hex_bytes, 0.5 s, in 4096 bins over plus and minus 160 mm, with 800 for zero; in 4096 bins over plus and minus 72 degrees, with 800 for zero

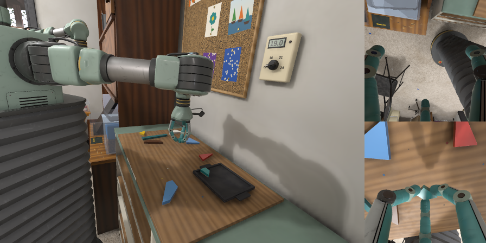R 14 295 714, 0 100 0, -31 0 -95, 20, tips 0 -18 147, 15 9 146, -16 9 147. L -543 78 980, 0 100 0, 91 0 -41, 142, tips 0 82 147, 71 -41 147, -71 -41 147. Base. Camera 374, 2 29 96, 100 -8 0

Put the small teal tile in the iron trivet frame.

C79AB47F77FB7FDC86F5F800800800800800800800800800800800800800800800000800800800800800800800800800800800800
